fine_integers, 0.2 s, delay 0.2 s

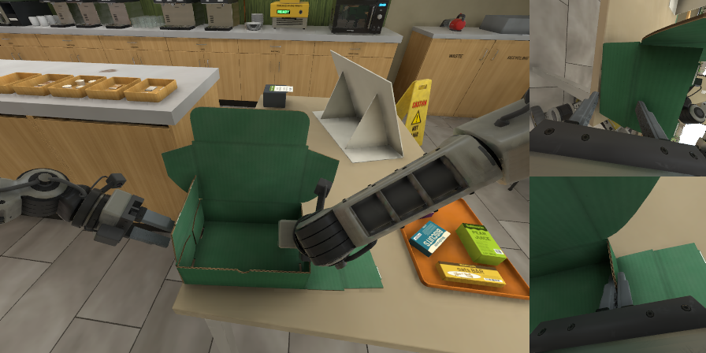R 431 -81 819, 61 -1 -80, -4 -100 -2, 2. L 395 191 862, 5 -79 -61, -14 -61 78, 65. Base. Head 0 40. Camera 124 1 1241, 77 0 -64, 0 -100 0
43142,-8069,81878,-29724,602,-10027,248,39517,19062,86218,22272,-1285,1307,6503,0,0,0,11,6970

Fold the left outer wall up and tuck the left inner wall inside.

43255,-8299,80834,-29808,534,-10317,0,39385,15222,87024,25060,-1138,1545,5541,-3,6,0,7,6971
